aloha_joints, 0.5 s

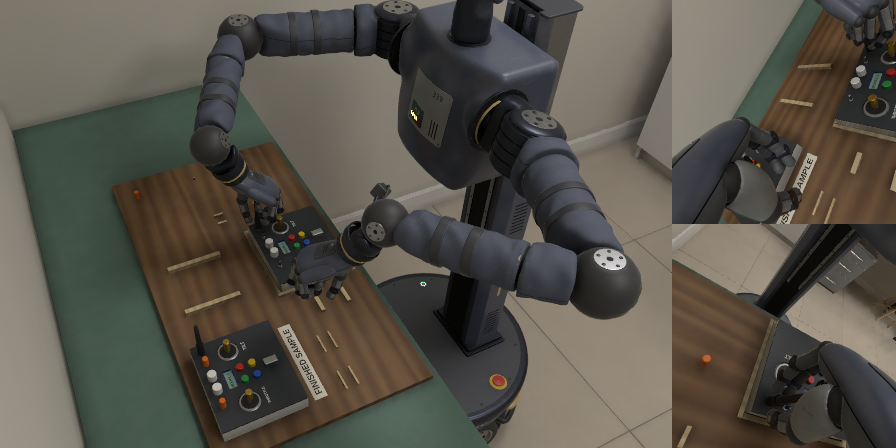R joints 91 22 -100 85 118 -89 -108, 468 -70 76, 15 -3 -99, -97 20 -16, 17, tips 15 31 125, 24 63 125, 7 63 126, -10 40 66, -21 40 59. L joints 104 72 -105 128 77 -51 25, 456 214 139, 1 0 -100, -81 59 0, 23, tips 15 -28 125, 23 -66 126, 7 -66 125, -10 -40 66, -22 -39 60. Torso joints 633. Base. Camera 764 894 1018, -32 -64 -69, -90 44 1
[1.808, 1.251, -1.835, 2.238, 1.337, -0.894, 0.442, 0.24, 0.015, -0.028, 0.125, 0.023, -0.066, 0.126, 0.007, -0.066, 0.125, -0.010, -0.040, 0.066, -0.022, -0.039, 0.060, 1.587, 0.391, -1.742, 1.486, 2.068, -1.554, -1.891, 0.17, 0.015, 0.031, 0.125, 0.024, 0.063, 0.125, 0.007, 0.063, 0.126, -0.010, 0.040, 0.066, -0.021, 0.040, 0.059, 0.633, 0.000, 0.000, 0.000]

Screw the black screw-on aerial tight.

[1.807, 1.250, -1.836, 2.237, 1.337, -0.893, 0.443, 0.23, 0.015, -0.028, 0.125, 0.023, -0.066, 0.126, 0.007, -0.067, 0.125, -0.010, -0.040, 0.066, -0.021, -0.039, 0.060, 1.639, 0.254, -1.822, 1.526, 1.858, -1.781, -2.699, 0.05, 0.015, 0.037, 0.125, 0.024, 0.058, 0.125, 0.007, 0.057, 0.126, -0.010, 0.040, 0.066, -0.022, 0.040, 0.059, 0.633, 0.000, 0.000, 0.000]
